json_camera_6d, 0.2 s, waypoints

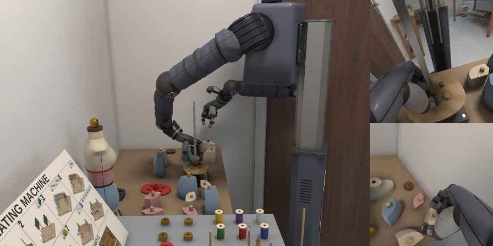R 107 3 1721, -20 97 15, -50 -23 83, 24, tips 15 20 124, 15 74 125, 6 43 75, -10 40 67, -21 39 60. L 46 164 1501, 17 97 -15, -99 17 0, 9, tips 17 -29 124, 15 -62 126, 7 -45 63, -10 -43 56, -22 -42 51. Base. Camera 680, -3 -96 -29
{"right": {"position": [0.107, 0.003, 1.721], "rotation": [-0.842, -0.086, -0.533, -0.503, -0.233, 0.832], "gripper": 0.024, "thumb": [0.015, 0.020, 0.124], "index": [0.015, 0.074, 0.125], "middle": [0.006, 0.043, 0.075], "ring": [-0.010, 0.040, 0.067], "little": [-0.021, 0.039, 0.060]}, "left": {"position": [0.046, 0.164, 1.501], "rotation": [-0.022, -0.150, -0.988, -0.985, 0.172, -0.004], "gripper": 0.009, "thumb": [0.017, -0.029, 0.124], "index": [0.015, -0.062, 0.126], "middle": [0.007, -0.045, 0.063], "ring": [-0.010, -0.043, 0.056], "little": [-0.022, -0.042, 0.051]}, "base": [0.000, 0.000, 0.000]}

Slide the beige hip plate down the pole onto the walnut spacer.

{"right": {"position": [0.107, 0.003, 1.721], "rotation": [-0.842, -0.086, -0.533, -0.503, -0.233, 0.832], "gripper": 0.024, "thumb": [0.015, 0.019, 0.124], "index": [0.015, 0.074, 0.125], "middle": [0.006, 0.044, 0.075], "ring": [-0.010, 0.040, 0.067], "little": [-0.021, 0.039, 0.060]}, "left": {"position": [0.046, 0.170, 1.502], "rotation": [-0.021, -0.148, -0.989, -0.985, 0.170, -0.005], "gripper": 0.000, "thumb": [0.017, -0.036, 0.122], "index": [0.016, -0.055, 0.124], "middle": [0.007, -0.045, 0.064], "ring": [-0.010, -0.043, 0.056], "little": [-0.021, -0.042, 0.052]}, "base": [0.000, 0.000, 0.000]}
